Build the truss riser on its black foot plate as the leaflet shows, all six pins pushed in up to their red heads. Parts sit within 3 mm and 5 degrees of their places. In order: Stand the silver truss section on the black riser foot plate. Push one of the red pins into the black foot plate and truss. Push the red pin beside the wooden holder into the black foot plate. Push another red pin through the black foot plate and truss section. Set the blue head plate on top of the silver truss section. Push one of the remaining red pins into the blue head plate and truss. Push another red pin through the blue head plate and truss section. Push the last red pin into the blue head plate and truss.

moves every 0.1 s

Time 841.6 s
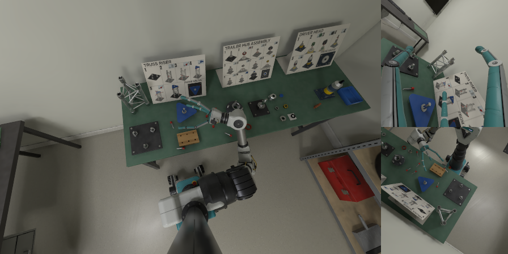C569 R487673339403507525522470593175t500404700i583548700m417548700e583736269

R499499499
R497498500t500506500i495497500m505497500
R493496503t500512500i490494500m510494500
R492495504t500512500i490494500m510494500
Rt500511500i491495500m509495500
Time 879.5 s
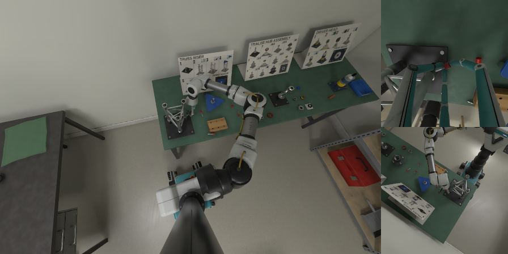C569 R494753374489599489596508472013t500491699i518511699m492505700e580665341

R494499494499500501500
R494499494498500502500
R494499494497500503500
R495499494497500503500
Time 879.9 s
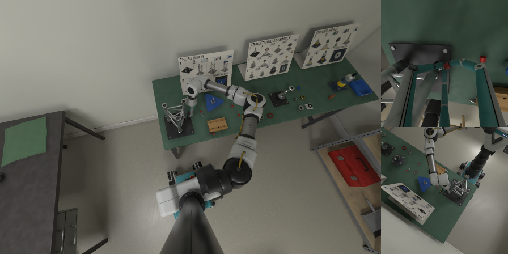C569 R492753372486598487595509472013t500491699i518511699m492505700e579666341

R495499495498500503500
R496499496498500502500
R497499497
hold
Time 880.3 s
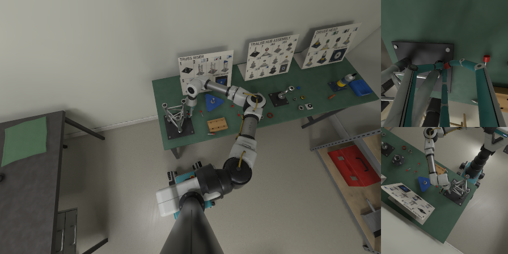C569 R491753371484598485595511472014t500491699i518511699m492505700e580667341

hold
hold
R499498498499500501500t500500501i499499500m501499499
R499497499498500503500t500500501i499500500m501500500
R500495499495501505500t500499500i501500500m499500500
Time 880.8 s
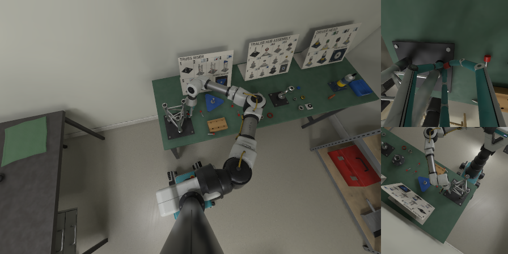C569 R491753371483597484595511472015t500490700i518511699m491506700e580667341

R500494499493501507500i501501500m499500500
R499493498492501508500t500498499i502501500m498501500
R498493497492501508500i502502500m498501500
R495494495494501507500t500489500i506504500m491504500
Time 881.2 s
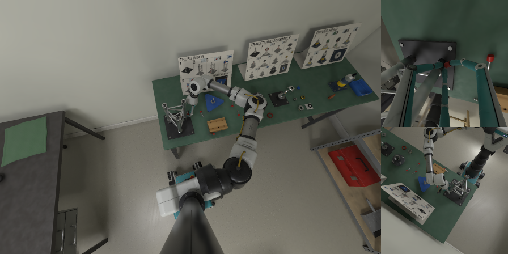C569 R490751370476594477594517469020t500488699i521512699m490508700e581669339

R493496492t500482500i510506500m484507499
R491497490498500502500t500477499i512507500m480509498
R490498490t500483499i508504500m482507498
R492499492t500497500i503501500m496502500
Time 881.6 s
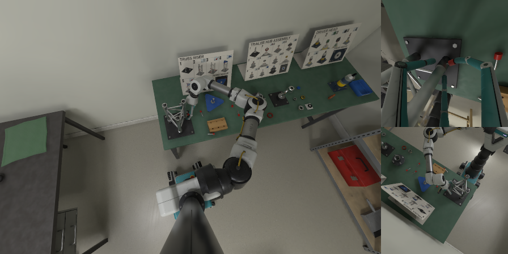C569 R487750368472592474593519468060t500464699i533520699m469517699e581670339

R494499494t500505501i499499500m503499501
R496499495m506497501
R498499497
R502499501t500501500
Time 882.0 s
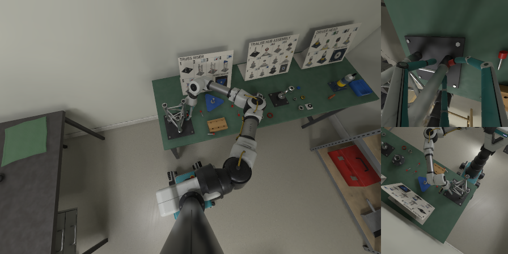C569 R486750367472592473593519468054t500469700i532519699m473515699e581671339

R507499505
R514499512
R519499517i499499500
R521499519i498498500
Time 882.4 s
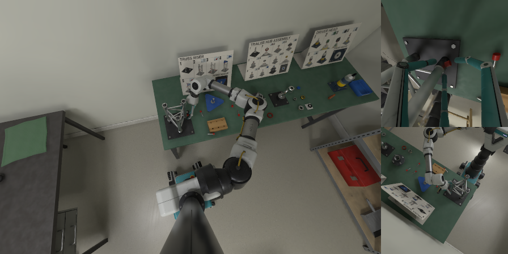C569 R490750370472592473593519468053t500469700i532519699m473515699e582670339

R518499517i497498500
R512498511i496498500
Ri496498500
hold
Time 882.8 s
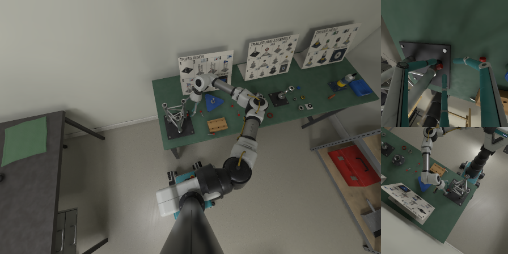C569 R494750375472592473593519468049t500469700i528516699m473515699e583670338

hold
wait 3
R503497500501500500500t500505500i495497500m505497500
R507494501503501499500i491495500m509495500e508492497
R514488499509502497500t500505500i496498500m504498500
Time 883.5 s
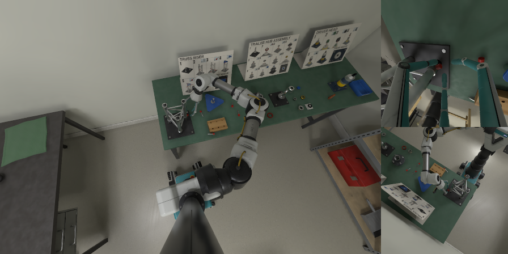C569 R495750375472593474593519468039t500473700i522513699m478513699e584670338

R519482493515504494500t500505500i496498500m504498500
R523478481521505492500t500501500i499499500
R524478470526507491500t500505498i492495498m508495498
R526479459528507491500t500502500i499499500m501499500
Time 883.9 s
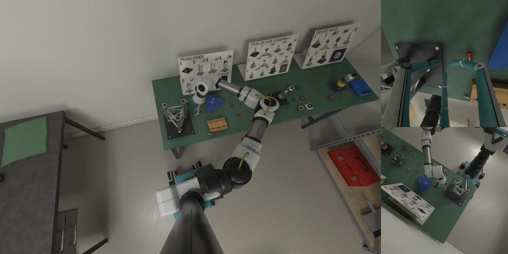C569 R502745373479598494593518467029t500477699i518510699m483510699e594662333

R528482453527508492500t500506499i494497498m506497498
R532485447523508493500t500499501i502502501m497502501
R536488443518508493500t500499501
R540491440511508494500t500498501
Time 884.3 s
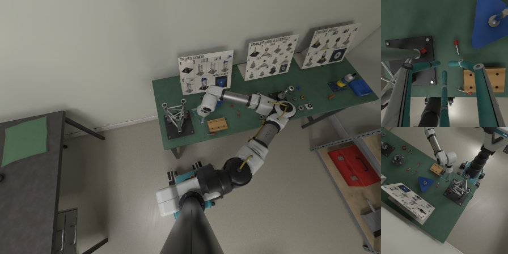C569 R513740359488597523591520464026t500480699i516510699m484510699e607657323

R542494438505508494500
R542499441498508495500i501500500
R539504445494507495500
R533509454492506496500
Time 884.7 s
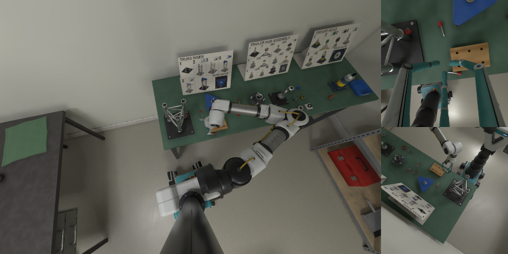C569 R527739341495596526589516457028t500479700i518510699m482510699e617656312

R527514462492505496500
R519516472493504497500
R513517480495503497500
R507514488
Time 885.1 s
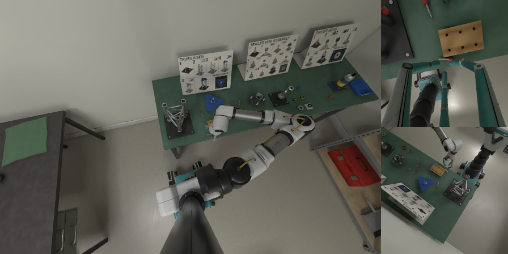C569 R534745331499598519587510452028t500479700i518510699m482510699e621657306

R503511494
R501506497499500500500
hold
hold
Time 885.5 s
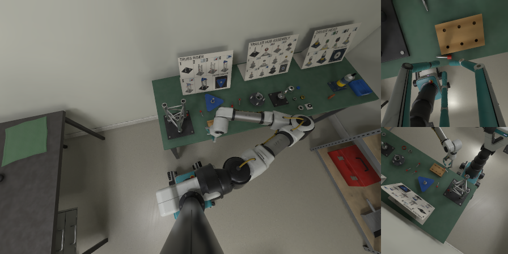C569 R535748329500598517587509451028t500479700i518510699m482510699e621657306

hold
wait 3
R499502500
R499506502
R499514505500499500500
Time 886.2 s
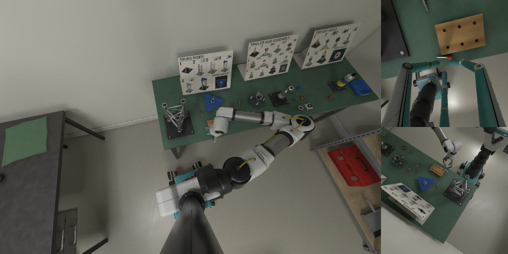C569 R535748330500598517587509451028t500479700i518510699m482510699e621658306

R499519507e497501503
R499521507500498500500
R499520505
R499517503
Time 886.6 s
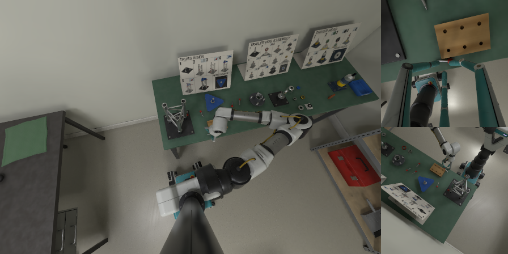C569 R535755332499599517588509453028t500479700i518510699m482510699e620658308

R500514500
R499510499
R499507499
R499504497
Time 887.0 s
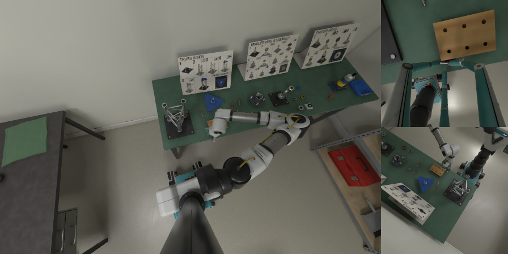C569 R535759332499599517588509453028t500479700i518510699m482510699e619659308

R500501494
R500499490
R500497489
R500491490
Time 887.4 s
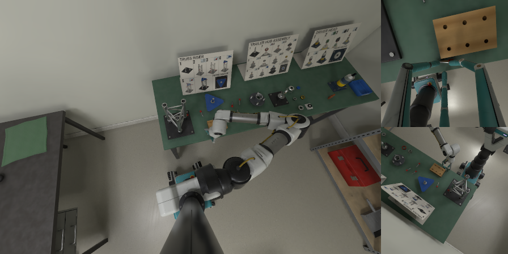C569 R535759330499599517588509453028t500479700i518510699m482510699e619660308

R500485494
R504479498
R508478501
R509480502
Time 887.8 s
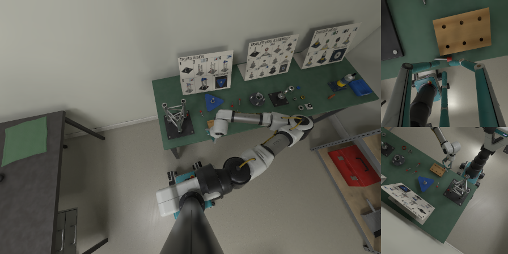C569 R537754329499599517588509453028t500479700i518510699m482510699e621658305

R509485502
R505491501
hold
hold
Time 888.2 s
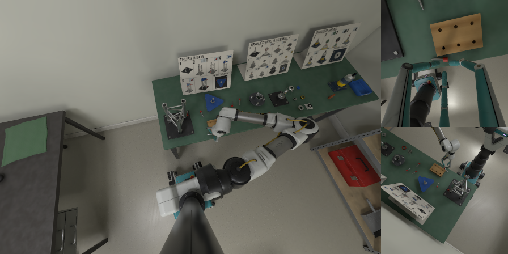C569 R539750330499599517588509453028t500479700i518510699m482510699e623656302

hold
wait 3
R496502500
R493506501500499500500
R490513502500498499500
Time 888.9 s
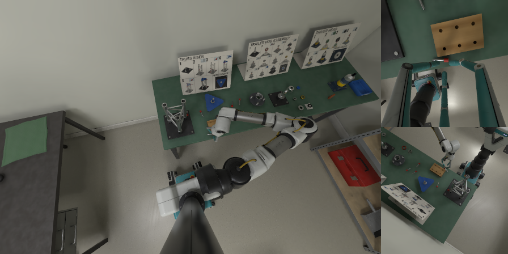C569 R538752331499599517588509453028t500479700i518510699m482510699e623657303

R488517502
R490518501500498500500
R494516501
R497513500
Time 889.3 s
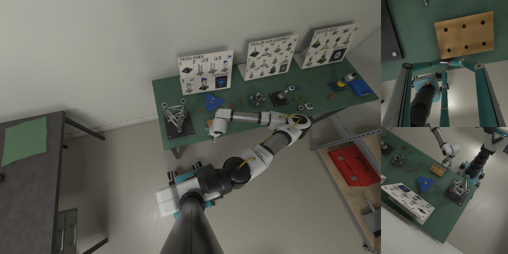C569 R535757332499599517589508455028t500479700i518510699m482510699e620659307

R499509498
R499505496
R500501494
R500499491
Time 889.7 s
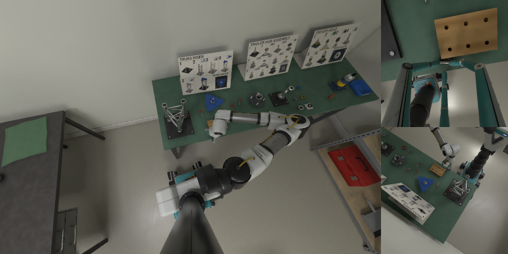C569 R535759331499599517589509455028t500479700i518510699m482510699e619660308

R500497489
R500491490i500500501
R501485493
R504479498
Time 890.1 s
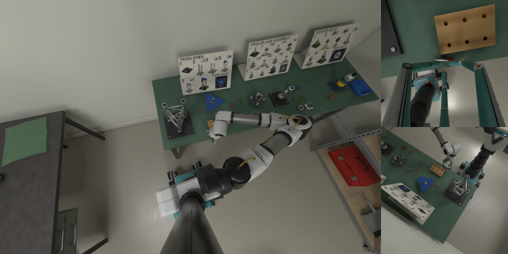C569 R536757328499599517589509455028t500479700i518510700m482510699e620659306

R507478501
R509480503
R509485503
hold
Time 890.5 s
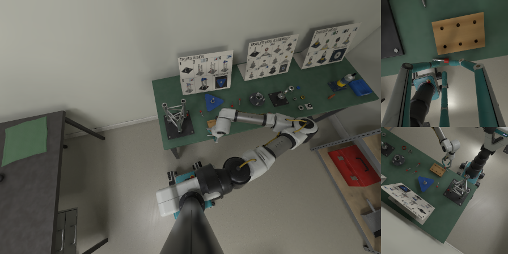C569 R538751330499599517589509455028t500479700i518510700m482510699e623657302

R502495500
hold
hold
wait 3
R500503500497501499500
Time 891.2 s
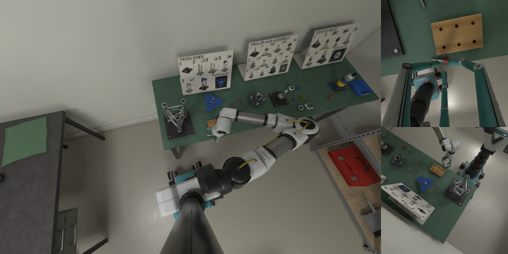C569 R539750330499599517589509455028t500479700i518510700m482510699e624656301

R500507501492502499500
R500514502487503499500
R500518503485504500500
R500519502488503500500
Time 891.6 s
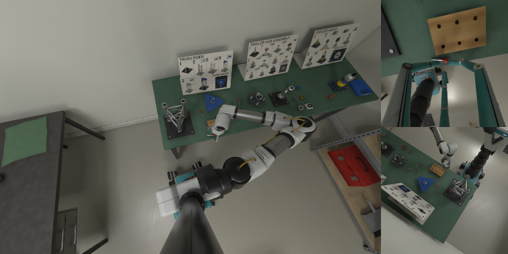C569 R539754330500600506588503452028t500479700i518510700m482510699e622658304

R500517500
R500513499
R499509498
R497505499
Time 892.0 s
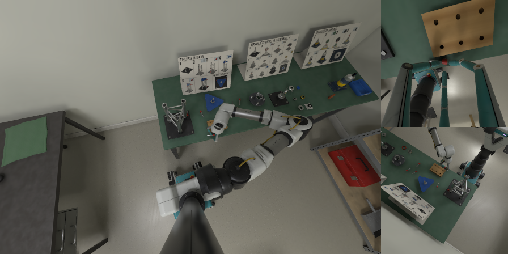C569 R539759330500600500587500451028t500479700i518510700m482510699e620659306

R494502499
R490500499
R487499499e493500510
R486499499
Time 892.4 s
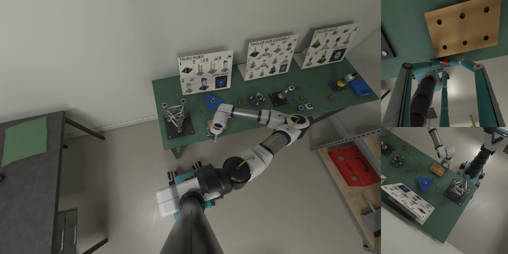C569 R537760330500600500587500451028t500479700i518510700m482510699e619660308

R485499499
R486498499
R487497498
R489491498
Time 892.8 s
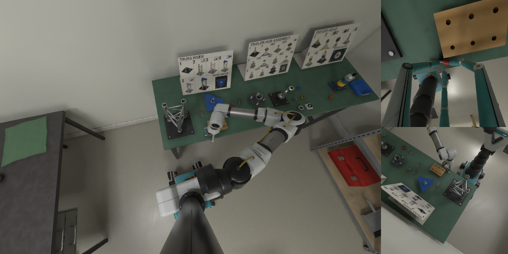C569 R533760330500600500587500451028t500479700i518510700m482510699e616661313

R493485498
R496478498
R498475498
R499476498
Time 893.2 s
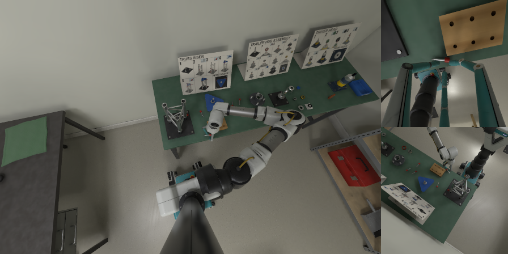C569 R531754329500600500587500451028t500479700i518510700m482510699e615660313

R500482498
R500488498
hold
hold
